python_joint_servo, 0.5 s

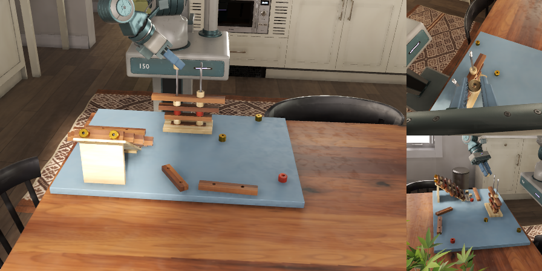R joints -19 34 -36 111 48 86 19, 464 69 997, -34 63 -70, 87 48 1, 20. Torso joints 535. Camera 1604 166 1402, -88 -2 -48, -3 100 3
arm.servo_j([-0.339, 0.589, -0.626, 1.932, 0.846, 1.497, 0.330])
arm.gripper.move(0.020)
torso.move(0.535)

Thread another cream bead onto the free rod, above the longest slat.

arm.servo_j([-0.310, 0.517, -0.662, 1.999, 0.767, 1.510, 0.299])
arm.gripper.move(0.000)
